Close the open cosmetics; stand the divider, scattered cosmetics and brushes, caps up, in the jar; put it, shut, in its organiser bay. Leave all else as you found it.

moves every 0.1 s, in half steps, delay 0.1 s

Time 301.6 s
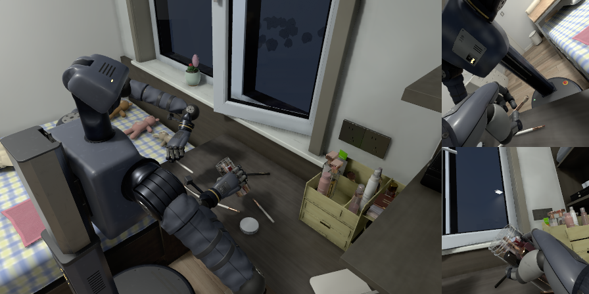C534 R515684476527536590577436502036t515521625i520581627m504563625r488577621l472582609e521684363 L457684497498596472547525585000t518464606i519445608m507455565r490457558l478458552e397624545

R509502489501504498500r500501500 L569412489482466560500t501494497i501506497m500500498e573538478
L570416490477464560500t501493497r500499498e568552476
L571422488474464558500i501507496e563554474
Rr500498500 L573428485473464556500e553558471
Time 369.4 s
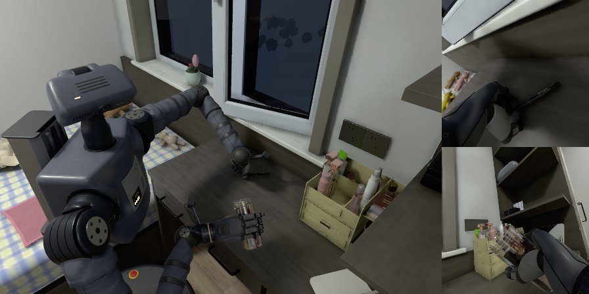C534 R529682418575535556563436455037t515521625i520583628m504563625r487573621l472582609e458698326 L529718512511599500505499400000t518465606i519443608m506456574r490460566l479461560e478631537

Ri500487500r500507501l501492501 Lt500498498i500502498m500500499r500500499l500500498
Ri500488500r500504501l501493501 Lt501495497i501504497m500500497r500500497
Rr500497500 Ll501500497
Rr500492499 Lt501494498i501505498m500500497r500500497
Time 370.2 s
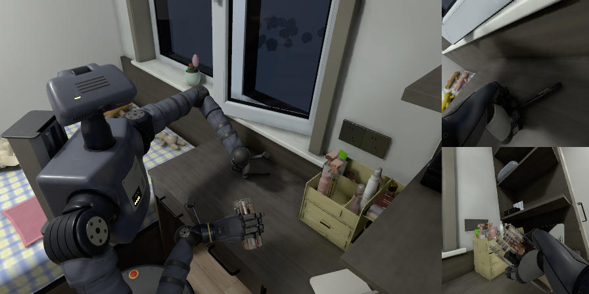C534 R529682418575535556563436455036t515521625i520582628m504563625r487577621l472582609e458698326 L529718512510599500506499400000t518464605i519444606m506456568r491460560l480461555e478631537

R505500504r500496500 L500496500
R511500514498504499500r500493499 L500486500i501506498m500500497r499499498l500499498
R519502526498508499500r500498500 L500472500
R525502536500512500500r500504500 L499460502
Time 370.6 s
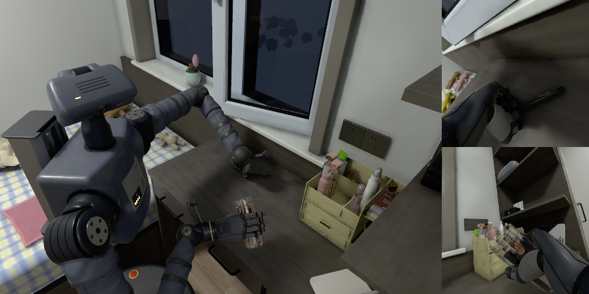C534 R531683421577535553561435454036t515521625i520582628m504563625r487573621l472582609e460700331 L529715512510599500505499400000t517464606i520445608m506456564r490460557l479460552e477630538

R533504544500518500500e523510576 L503442497504508502500t501494497i500507496m500499498r500499499l500499499
R540506551500522500500 L512420488508520506500
R540506551500522500500i501489500r500497500 L517408477516534509500
R536504547500518500500r500494499 L521408468523550513500r500498499l500499499e514458489
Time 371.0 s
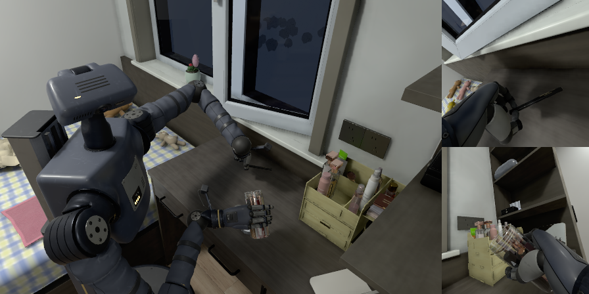C534 R539684430583534543554436446036t515521625i520582628m504563625r487578621l472582609e463701344 L531702511508600503495504400000t518464606i519445607m506455562r490459556l478459551e476626539

R529502537499514502500r500497500 L522410462526560514500e515454487
R521502527499510502500r500504501 L517412457526562514500e509456489
R512502517 L514412454525562512500e505458489
R504500506 L512414450525562512500e503456488
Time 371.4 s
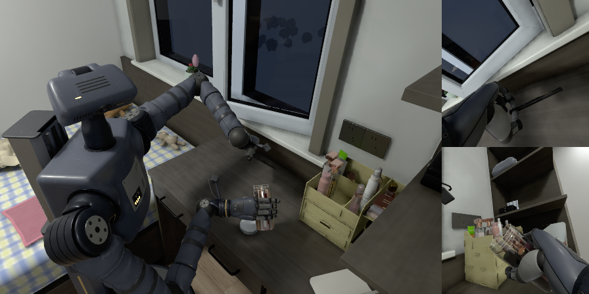C534 R545685437587535535549436441036t515521625i520582627m504563625r487576622l472582609e466701360 L535682503503598520451519415000t518464606i519445608m506455562r490457556l478458550e478617536

R500498500500500500500r500499500 L507414446527560512500
Rr500496499 L504412443526560514500
L500412436527560517500
Rr500502500 L496414428528560520500e509442471
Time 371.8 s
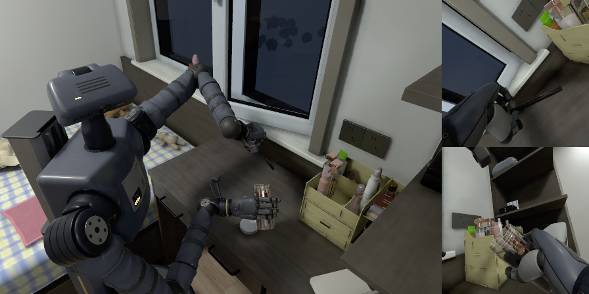C534 R546685438587535535549436441036t515521625i520582627m504563625r487576621l472582609e467701361 L536662491507592538417526451000t518464606i519445608m506455562r490457556l478458550e479607533

L489422418531554523500e518432455
L484434409532548526500e530434439
Rr500498500 L486460415526536521500e533450436
Rr500495499 L490490434516518514500
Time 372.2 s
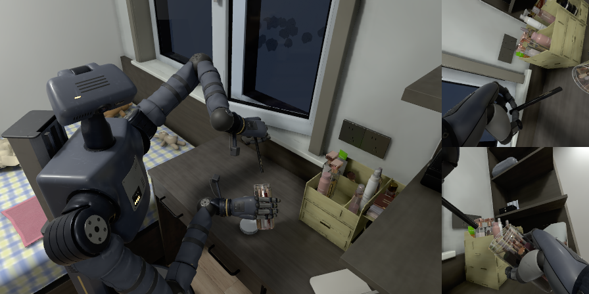C534 R546685438587535535549436441036t515521625i520582627m504563625r487578622l472582609e467700361 L534646474510583555402517493000t518464606i519445608m506455562r490457556l478458550e483594524

Rr500497499 L494506460506506505500
Rr500503500
hold
L499500502499500502500
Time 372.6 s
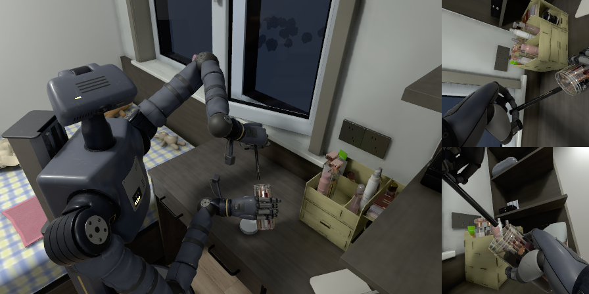C534 R546685438587535535549436441036t515521625i520582627m504563625r487577621l472582609e467700361 L533646466510580559401513499000t518464606i519445608m506455562r490457556l478458550e488590515

Rr500496500
Rr500493499
Rr500497500
Rr500504501
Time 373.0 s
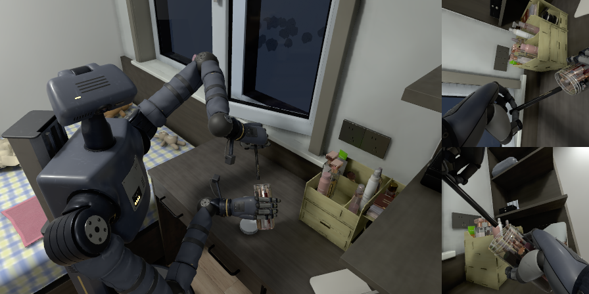C534 R546685438587535535549436441036t515521625i520582627m504563625r487573621l472582609e467700361 L533646466509580559401512499000t518464606i519445608m506455562r490457556l478458550e488590515

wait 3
Rr500498499
hold
hold
Rr500501500
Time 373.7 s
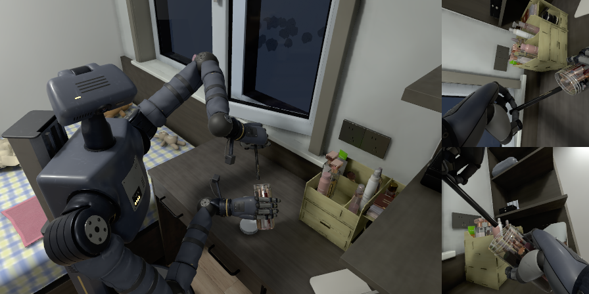C534 R546685438587535535549436441036t515521625i520582627m504563625r487576621l472582609e467700361 L533646466509581559401512499000t518464606i519445608m506455562r490457556l478458550e488590515

hold
hold
Rt499532492r500499500 L499500497498500499500
L498500495496500498500
L498502495496502500500
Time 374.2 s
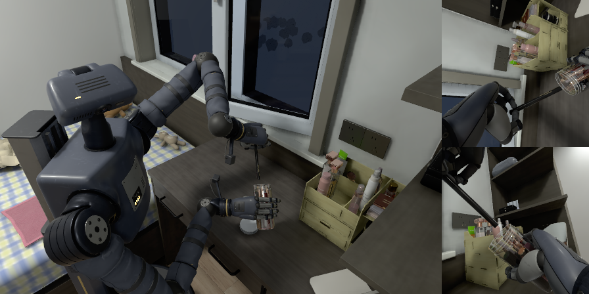C534 R546685438587535535549436441036t515521625i520582627m504563625r487577621l472582609e467700361 L533646466509581558401512499000t518464606i519445608m506455562r490457556l478458550e488590515

Rr500501500 L500502496496502500500
L500502496494500499500
L499502493494500499500t501494498
Rr500499500 L499504493
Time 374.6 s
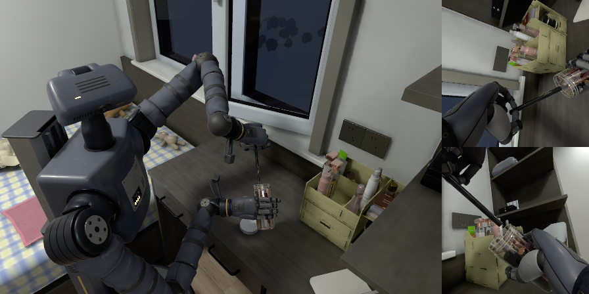C534 R546685438587535535549436441036t515522625i520582627m504563625r487577621l472582609e467700361 L533647465510583555401513499000t518464606i519445608m506455562r490457556l478458550e488591516

Rr500497500 L500508491
hold
Rr500503500
hold
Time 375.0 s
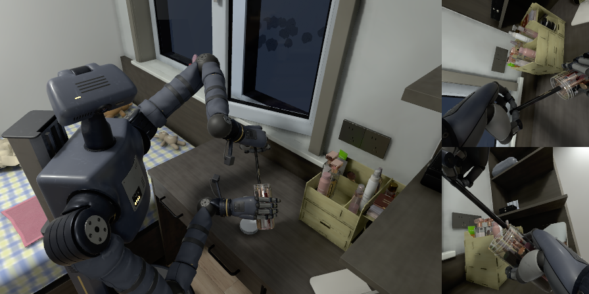C534 R546685438587535535549436441036t515522625i520582627m504563625r487575621l472582609e467700361 L533648463510584554401513499000t518464606i519445608m506455562r490457556l478458550e489591515

hold
Rr500495500
Rr501493499
Rr500497500
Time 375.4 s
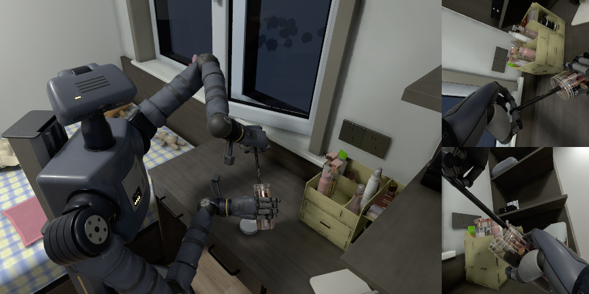C534 R546685438587535535549436441036t515522625i520582627m504563625r487577621l472582609e467700361 L533648464510584554401513499000t518464606i519445608m506455562r490457556l478458550e489591515

Rr500505501
hold
hold
Rr500498499 L497500497
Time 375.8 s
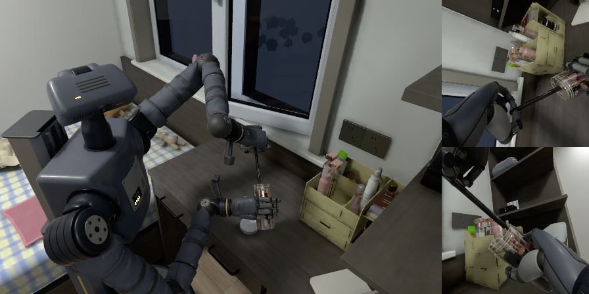C534 R546685438587535535549436441036t515522625i520582627m504563625r488578622l472582609e467700361 L533648464510584554401513499000t518464606i519445608m506455562r490457556l478458550e489591515

Rr500494499 L496502494
L496504494499500502500
Rr500503501 L499506493
L499506493
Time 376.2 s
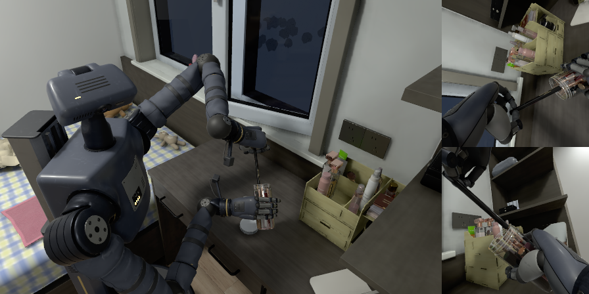C534 R546685438587535535549436441036t515522625i520582627m504563625r488573621l472582609e467700361 L532649463510584554401512499000t518464606i519445608m506455562r490457556l478458550e490591514

L497504492500502500500
L497504492
Rr500497499 L497508492497502501500i502508495
L499514488
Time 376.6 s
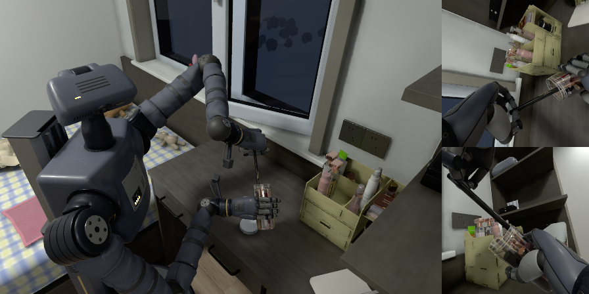C534 R546685438587535535549436441036t515522625i520582627m504563625r488578622l472582609e467700361 L532650461510584553401512500000t518464606i519445608m506455562r490457556l478458550e491591513

L500518485
Rr500503500 L501520483
L501522483499502502500
Rr500501500 L501520483
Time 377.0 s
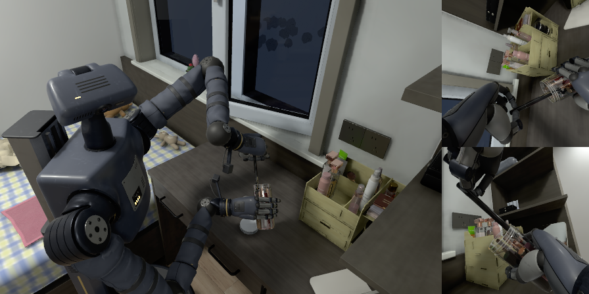C534 R546685438587535535549436441036t515522625i520582627m504563625r488576621l472582609e467700361 L532654458510585552401511500000t518464606i520445608m506455562r490457556l478458550e494593510

Rr500494499 L501520483e514502480
L502520481e514500474
Rr500501500 L502520481
Ri501489500r500507501 L501520478
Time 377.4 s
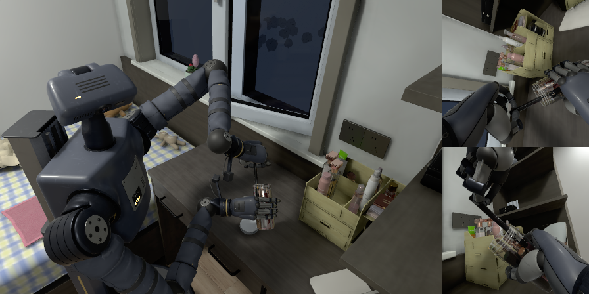C534 R546685438587535535549436441036t515522625i520582627m504563625r488573620l472582609e467700361 L533658454510585552401511501000t518464606i520445608m506455562r490457556l478458550e497594506

Rr500505501 L501522478
Rr500498500 L504524477
Rr500493499 L504524477
L501522478
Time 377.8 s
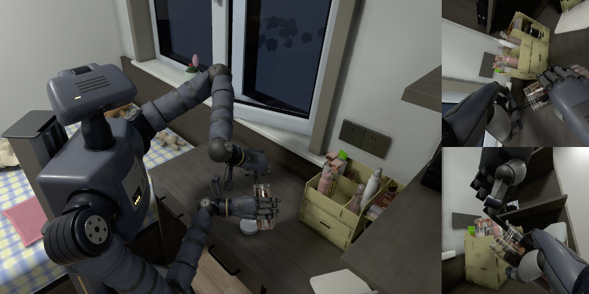C534 R546685438587535535549436441036t515522625i520581627m504563625r488578621l472582609e467700361 L533663449510585552401511501000t518464606i520445608m506455562r490457556l478458550e501596500

Rr500503501 L500518480
Rr500507501 L500510489
Rr500505501
Rr500499500
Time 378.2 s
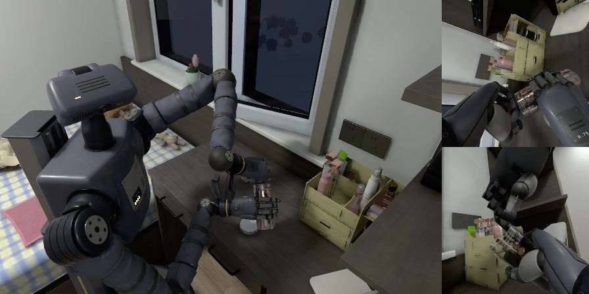C534 R546685438587535535549436441036t515522625i520581627m504563625r488577622l472582609e467700361 L534667446510585552401511501000t518464606i520445608m506455562r490457556l478458550e503598496

Rr500492499
Rr500494499
Rr500503500
Rr500507501
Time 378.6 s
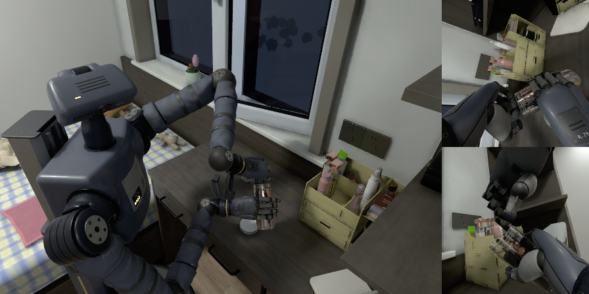C534 R546685438587535535549436441035t515522625i520581627m504563625r488573621l472582609e467700361 L534667446510585552401511501000t518464606i520445608m506455562r490457556l478458550e503598496

Rr500505501
Rr500497500
Rr500492499
Rr500497499 Lt501495498i500506496
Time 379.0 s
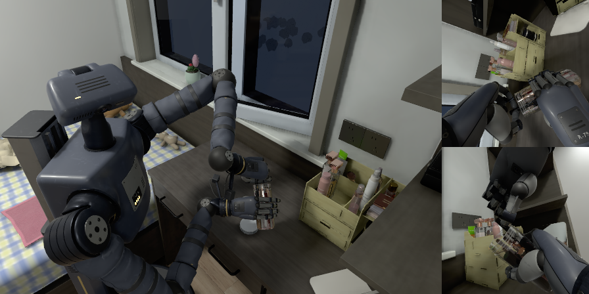C534 R546685438587535535549436441036t515522625i520581627m504563625r487578622l472582609e467700361 L534667446510585552401511501000t518464606i520445608m506455562r490457556l478458550e503598496

Rr500504500 Lt500498500i500502499
Lt500501500i500499500
Lt500502500i500498500
Rt500532492r500496500 Lt500504500i500497500
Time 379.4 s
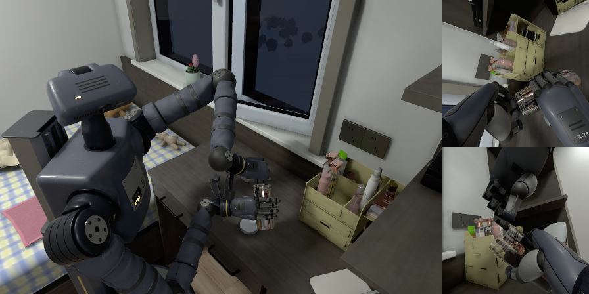C534 R546685438587535535549436441036t515522625i520581627m504563625r487578621l472582609e467700361 L534667446510585552401511501000t518465607i519444608m506455562r490457556l478458550e503598496

Rr500493499 Lt500505500i500493500m500500501r500500501l500500501
Rr500498500 Lt500503500i499494500m500501506r500502504l500502504
Rr500504500 Lm500500507r500501504l501503504
L499498502m500500506r500502506l500501503
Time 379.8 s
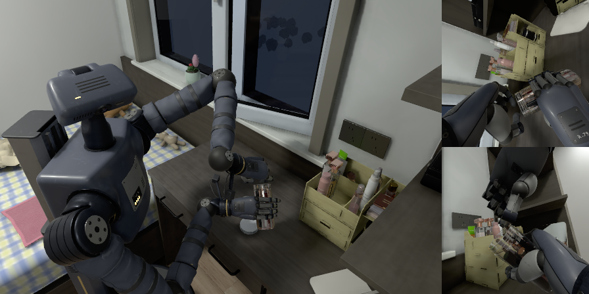C534 R546685438587535535549436441035t515522625i520581627m504563625r487573621l472582609e467700361 L534667446510585552401511501007t518469606i519438608m506456564r490458557l478459552e503598496

L499490508m500500506l500500502
Rr500497500 L496480518r500500504l500500502
Rr500494499 L496470529r500500502
Rr500497500 L493464534m500500501r500500502l501500502
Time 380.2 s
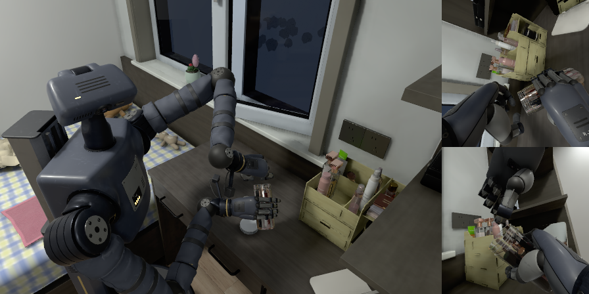C534 R546685438587535535549436441035t515522625i520581627m504563625r487577621l472582609e467700361 L533665448510585552401511501008t518469606i518437608m506456573r490460563l478460556e502597499

Rr500504501 L495464531m500500501r500500502
L496472524l500500502e476480524
L498484514l500500502e485486513
Rr500499499l501493500
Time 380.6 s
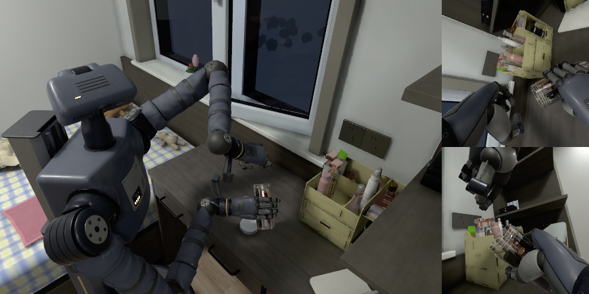C534 R546685438587535535549436441035t515522625i520581627m504563625r487578622l472582609e467700361 L532658454510585552401511501008t518469606i518437608m506456574r490459566l479460558e496594506

Rr500496499
hold
Rr500501500l501495501
Lt500503504i499495506m500500504
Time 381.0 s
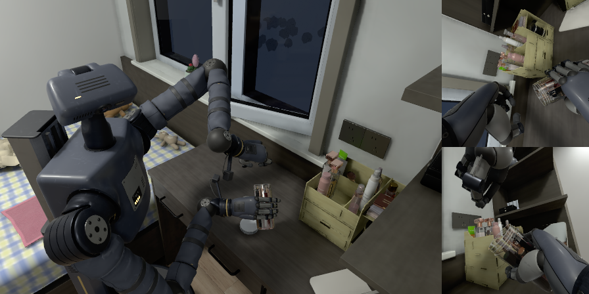C534 R546685438587535535549436441035t515522625i521581627m504563625r487575621l473582609e467700361 L532657455510585552401511501008t518469606i518437608m506456574r490459566l478460559e496593507

Lt500514514i499482515m499495523
Rr500500501l501492501 Lt501531517i503468516m498475542
Rr500498500 Lt498536511i505466508m497452542
Lt498528503i505480502m499447526
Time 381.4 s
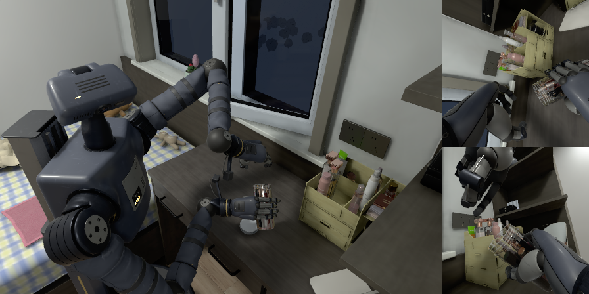C534 R546685438587535535549436441035t515522625i521581627m504563625r487577622l473582609e467700361 L532657455510585552401511501065t518498624i520404626m503432617r490459566l478460559e496593507

Rr500502500 Lt497514499i504490499m503465508
Lm503482501
hold
R500500496r500497499 L499502497500498500500t500497501i500504501m501504500
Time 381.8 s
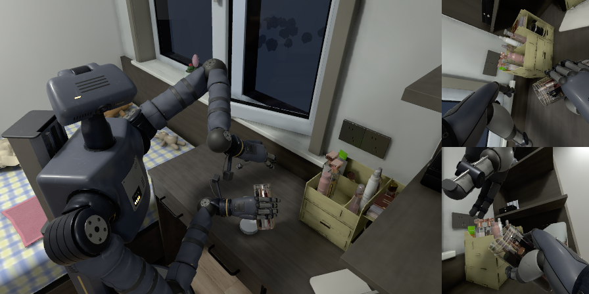C534 R546685438587535535549436441035t515522625i521581627m504563625r487578622l473582609e467700361 L532657455510585552401511501096t515512623i524395625m506395626r490459566l478460559e496593507

R496498474506500505500r500495499 L499514493493494501500t500493502i500505501m500504500
R494498445516500509500 L499532484484488501500t500493501m500504499
R492496411527502512500r500503501e475512429 L497556472472478503500i500499499m500502500
R491496384542502515500e464510409 L495578463463470503500m500502500
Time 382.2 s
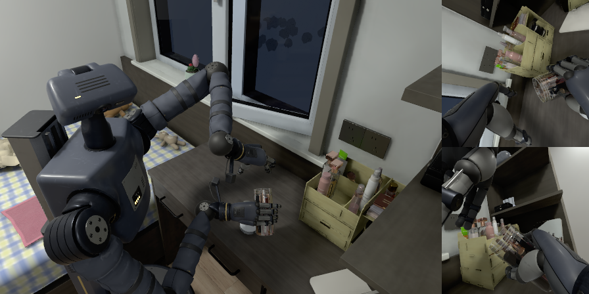C534 R545685430586536538552443436035t515522625i521581627m504563625r487574621l473582609e465702356 L532663452505589545401510493088t515505625i523404627m506400625r490459566l478460559e498596506

R491498371553500513500e450508398 L495596458456464500500i500496498
R490498368557500510500e441500394 L493606457453462496500t500499500i501492498
R489498370555502505500r500497499l500493501e435490396 L491606463459466494500t500494501i500494499m500503500r500500499l501500499
R489498379549504498500e436482403 L492600470466472493500t500501500m500501500r500501500l500501500
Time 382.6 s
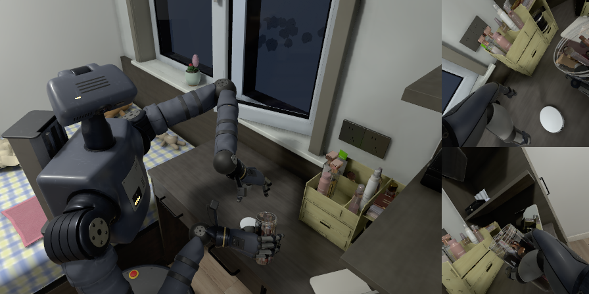C534 R542684398583523551555482419035t515522625i521581627m504563625r487577622l473582609e450702328 L530688441498599511408502462087t515503625i524399626m506402625r490459566l479460559e505615503

R491500404537502497500 L494582480478484495500t500502500i500501500
R493500433523502497500r500503501 L496556489488492497500i501500500m500499500r500500501
R496500465510502498500 L499528497i501500499
hold
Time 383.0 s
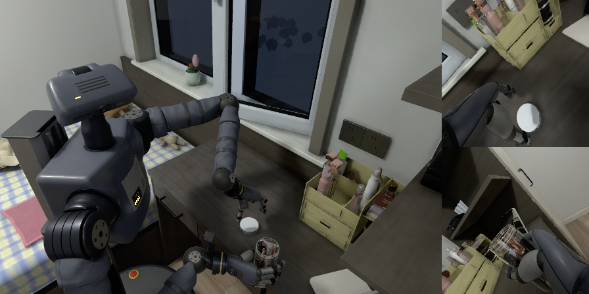C534 R541683383584511553554497416035t515522625i521582627m504563625r487577622l472582609e443699317 L529701437500600500411500454088t515505625i524400626m506402625r490460566l478461559e507624502

Rr500498499 Li500501500
Rr500496499 Li500502500
hold
R500498500500500500500r500502500 Li500501500
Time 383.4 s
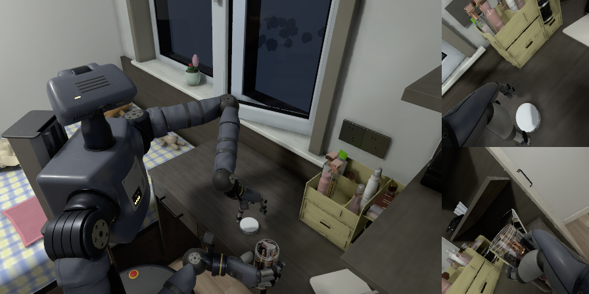C534 R541683382584511553554497416035t515522625i521582627m504563625r487575621l472582609e442698316 L529701438500600500411500454088t515505624i524402626m506402625r490460566l478461559e507625502

hold
hold
Rr500497500
Rr500495500
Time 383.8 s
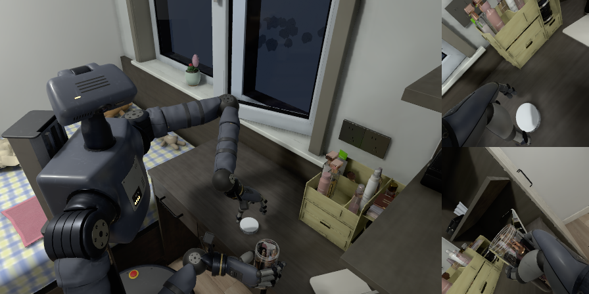C534 R541683382584511553554497416035t515522625i521582627m504563625r487578621l472582609e442698316 L529701438500600500411500454088t515505624i524402625m506402625r490460566l478461559e507625502

Rr500498500 L500504500
Rr500504501 L500520500
L500538500
L499544502e504520491
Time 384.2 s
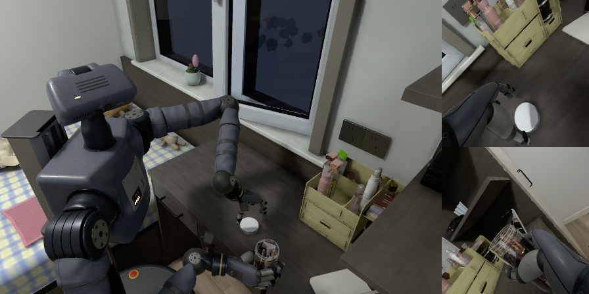C534 R541683382584511553554497416035t515522625i521582627m504563625r487578622l472582609e442698316 L530705438500600500411500454088t515505624i524402625m506402625r490460566l478461559e507627501

Rr500498499l501493501 L499540502
Rr500496499 L500532500
L500524500
Ri500490500r500502500 L499514502
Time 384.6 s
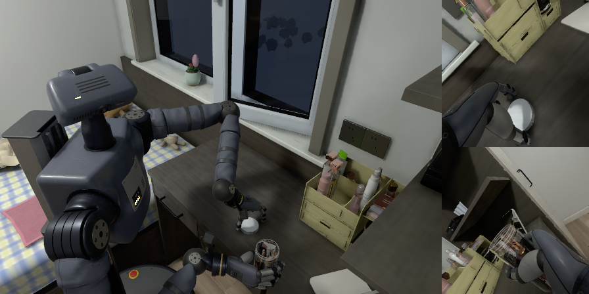C534 R541683382584511553554497416035t515522625i521581627m504563625r487575621l473582609e442699316 L530712438500600500411500454088t515505624i524402625m506402625r490460566l478461559e508630500

hold
L500500500
Rr500498500 Lt500496500i500504500m500504500
Rr500495500 Lt500495500i500505500m500505500
Rr500497500 Li500504500
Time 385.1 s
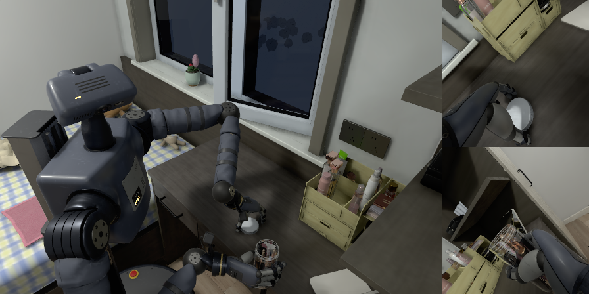C534 R541683382584511553554497416035t515522625i520582627m504563625r487577621l473582609e442699316 L530713438500600500411500454086t515504625i524403626m506403625r490460566l478461559e508632500

Rr500503500 Lt500496500i500504500m500505500
Lt500496500i500504500m500505500
Lt500496500i500504500m500505500
Rr500497500 Lt500496500i500504500m500505500
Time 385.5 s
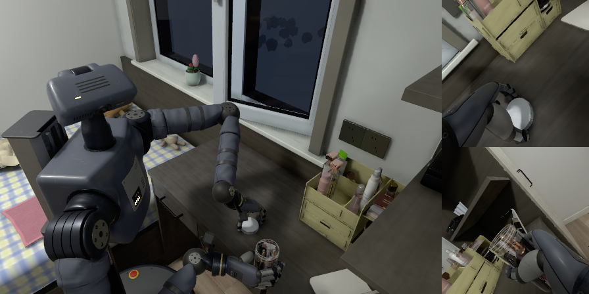C534 R541683382584511553554497416035t515522625i520582627m504563625r487577621l473582609e442699316 L530713438500600500411500454074t515498625i524409626m506409625r490460566l478461559e508632500

Rr500494499 Lt500496500i500504500m500505500
Rr500497500 Lt500496500i500504500m500505500
Rr500504501 Lt500496500i500505500m500505500
Lt500501500m500500499
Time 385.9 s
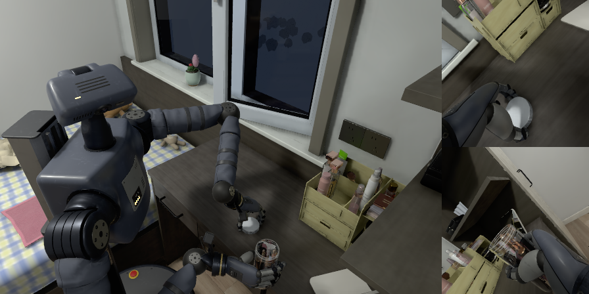C534 R541683382584511553554497416035t515522625i520582627m504563625r487574621l473582609e442699316 L530713438500600500411500454064t515494625i524414626m506414625r490460566l478461559e508632500

Lt500491500m500504499r500500499
Rr500499500 Lt502469496i499513499m500514498r500500497l501499498
Rr500496499 Lt504450487i498523497m499523495
Lt505447483i498527495m499526493r500500497l501499497
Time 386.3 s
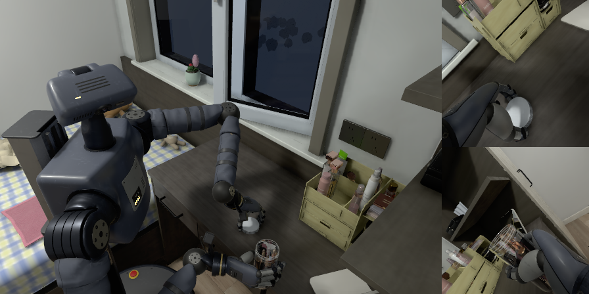C534 R541683382584511553554497416035t515522625i520582627m504563625r487578622l473582609e442699316 L530713438500600500411500454061t515492625i524416626m506415625r490460565l478461559e508632500

Rr500502500 Lt505446482i497529494m499529492r500500497
Li497530494l500500498
Lt504447481r500500497l500500498
Rr500498500 Ll500500498
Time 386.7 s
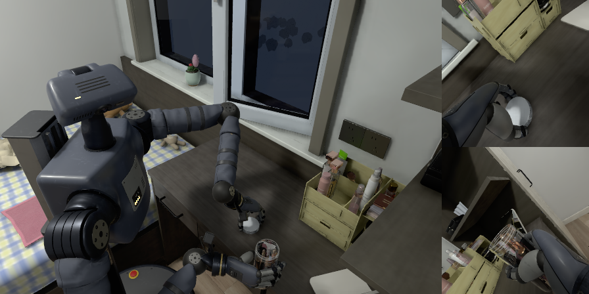C534 R541683382584511553554497416035t515522625i520582627m504563625r487577621l473582609e442699316 L530713438500600500411500454059t516490625i524416625m505416625r490460562l479460556e508632500

Rr500495499 L500498500r500500497l500499498
Rr500497500 L500490500
Rr500503500 L500480500r499499498l500499498
L500472500
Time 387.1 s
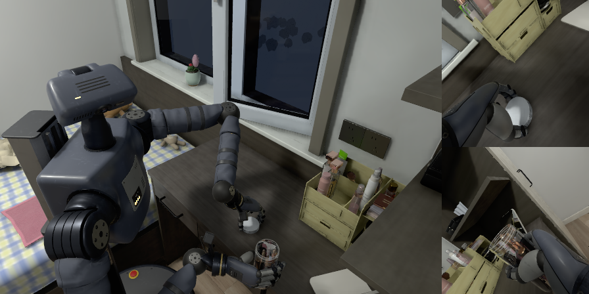C534 R541683382584511553554497416035t515522625i520582627m504563625r487575621l473582609e442699316 L530712438500600500411500454059t516490625i524416625m505416625r491460558l479459553e508631500

R499500502 L497464501502498501500
R496498509500502500500r500497500 L488448497505490502500r500499499l500499499e504468491
R494494519r501493499 L482430496510476502500e510462474
R492492527500504500500r500496500 L479420502515458505500e513446451
